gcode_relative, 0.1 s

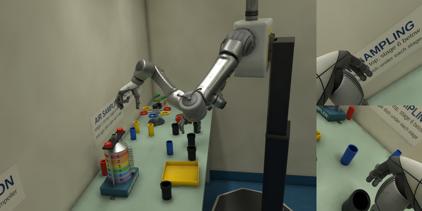R 341 201 916, 0 0 -100, 93 38 0, 72, tips 11 7 134, 25 95 136, 7 95 136, -10 43 71. L 600 417 1121, 0 0 -100, -97 -24 0, 72, tips 11 -7 134, 26 -95 135, 7 -95 135, -11 -43 71. Base. Camera -153 1537 1589, 43 -84 -33, -90 -44 -8

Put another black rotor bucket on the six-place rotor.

T1 G91 G1 X0.0 Y0.0 Z0.0 A0.0 B0.0 C0.0 S72.1
T2 G91 G1 X0.0 Y0.0 Z0.0 A0.0 B0.0 C0.0 S72.2
